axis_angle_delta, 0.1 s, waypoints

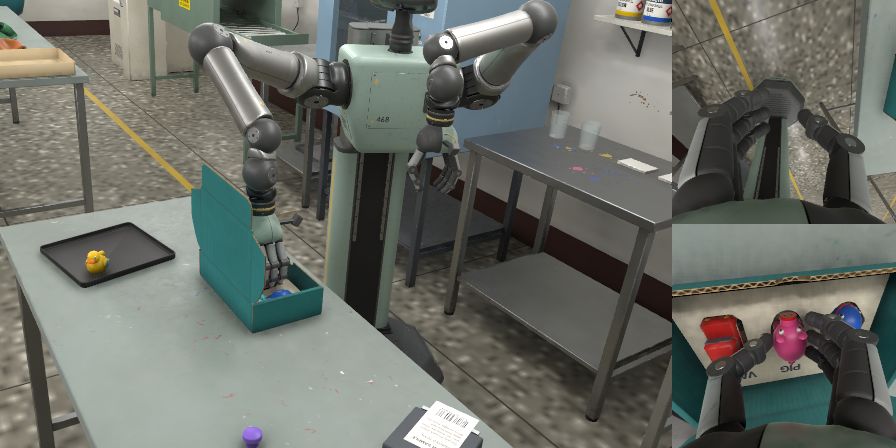R 514 -420 41, 13 4 -99, 93 34 14, 35, tips 0 -20 144, 23 32 147, 0 32 149, -23 32 147. L 481 -41 238, 0 0 -100, 0 -100 0, 32, tips 0 25 145, 23 -24 147, 0 -24 147, -23 -24 147. Base. Camera 1841 -618 805, -87 23 -42, 22 97 8

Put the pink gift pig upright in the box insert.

right position: -0.1 0.0 -0.2; rotation: 0.76 0.59 -0.29 0.1; gripper: 4.7; thumb: 0.0 -0.8 0.1; index: 0.0 0.0 0.0; middle: 0.0 0.5 0.0; ring: 0.0 0.0 0.0
left position: 0.0 -0.1 0.0; rotation: -0.65 -0.76 -0.01 0.1; gripper: 3.1; thumb: 0.0 0.0 0.0; index: 0.0 0.0 -0.1; middle: 0.0 0.0 -0.1; ring: 0.0 0.0 -0.1
base: 0.0 0.0 -0.1
